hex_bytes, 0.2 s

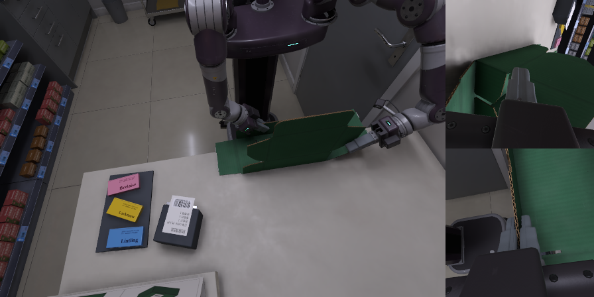R 98 695 483, 70 71 9, 13 -1 -99, 7. L 350 626 342, -85 48 -21, -48 -87 -5, 0. Base. Camera 1605, -8 87 50, 100 9 0

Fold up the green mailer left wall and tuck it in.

800800800800800800FFF83E8078177ED8117DFFFC800800800
